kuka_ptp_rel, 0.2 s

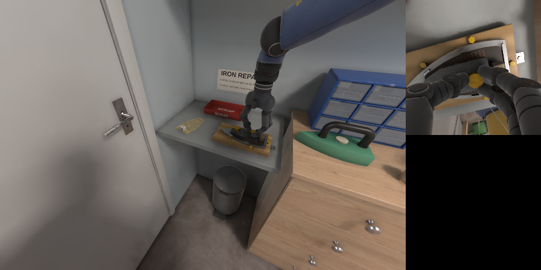R joints 142 13 -136 112 -44 36 -60, 691 -38 926, -1 -1 -100, -47 -88 1, 11, tips 0 -17 175, 15 16 177, -15 17 177. Torso joints 472. Base. Camera 138 21 1301, 75 23 -62, 28 -96 0

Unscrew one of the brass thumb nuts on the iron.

PTP_REL {A1 1.67, A2 -1.68, A3 -2.87, A4 0.21, A5 4.23, A6 1.02, A7 -20.89}
GRIP(0.0)
